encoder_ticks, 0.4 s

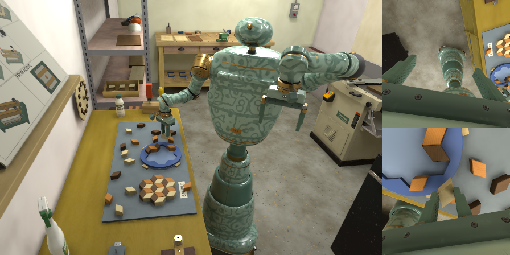R joints -37 19 32 136 82 -132 62, 149 -408 101, 0 -1 -100, -35 -94 1, 29. L joints 129 32 -110 80 161 -120 86, 481 200 503, 0 0 -100, 0 -100 0, 110. Torso joints 480. Base. Camera 1299 205 935, -80 -31 -52, -39 92 4
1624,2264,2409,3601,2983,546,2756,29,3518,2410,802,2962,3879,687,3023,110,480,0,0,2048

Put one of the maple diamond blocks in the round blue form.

1764,2326,2184,3588,2972,471,2773,21,3518,2410,802,2963,3880,687,3023,110,480,0,0,2048
